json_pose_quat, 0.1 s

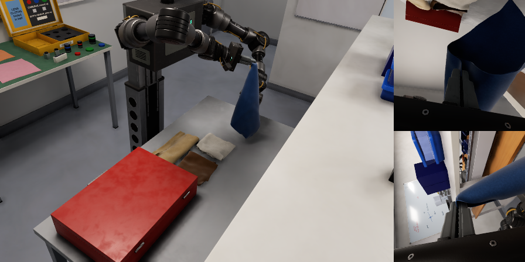R 513 31 408, 68 68 -26, -18 -18 -97, 2. L 504 60 161, 19 -98 -7, 98 19 0, 2. Base. Camera 1027 -1113 941, -45 66 -60, 80 60 7
{"right": {"position": [0.513, 0.031, 0.408], "rotation": [0.563, -0.732, 0.305, -0.232], "gripper": 0.002}, "left": {"position": [0.504, 0.060, 0.161], "rotation": [0.523, 0.466, 0.566, -0.435], "gripper": 0.002}, "base": [0.000, 0.000, 0.000]}

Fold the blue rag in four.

{"right": {"rotation": [0.564, -0.732, 0.305, -0.233], "gripper": 0.000}, "left": {"position": [0.503, 0.060, 0.161]}}
